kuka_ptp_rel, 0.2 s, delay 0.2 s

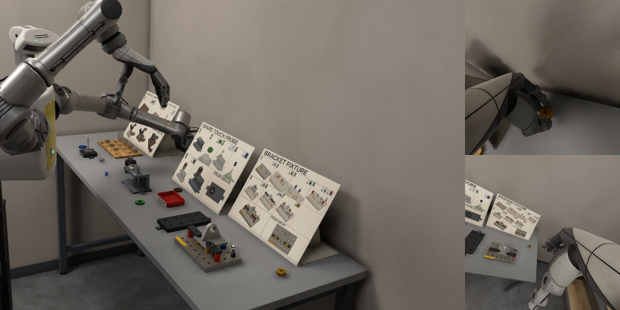R joints 12 109 37 103 -72 96 -153, 401 -395 541, 0 0 -100, 100 0 0, 104, tips 9 -10 133, 25 112 135, 7 113 135, -11 113 131. L joints 48 64 -60 67 44 -71 94, 697 656 43, 0 0 -100, -34 -94 -1, 22, tips 15 -29 134, 26 -69 136, 7 -67 135, -11 -44 65. Torso joints 770. Base. Camera 343 -1678 815, 23 92 -31, 97 -22 7

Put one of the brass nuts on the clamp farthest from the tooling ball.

R: PTP_REL {A1 -0.13, A2 0.00, A3 -0.16, A4 0.08, A5 -0.05, A6 -0.25, A7 0.00}
L: PTP_REL {A1 -4.04, A2 5.95, A3 0.62, A4 11.80, A5 -0.39, A6 -0.38, A7 3.61}
L: GRIP(6.6)
L: SET_thumb({thumb_x 0.0, thumb_y -1.1, thumb_z 0.0})
L: SET_index({index_x -0.9, index_y 0.9, index_z -0.9})
L: SET_middle({middle_x 0.8, middle_y 1.1, middle_z -0.1})
L: SET_ring({ring_x 0.0, ring_y -0.3, ring_z -1.4})
SET_torso({t1 1.1})
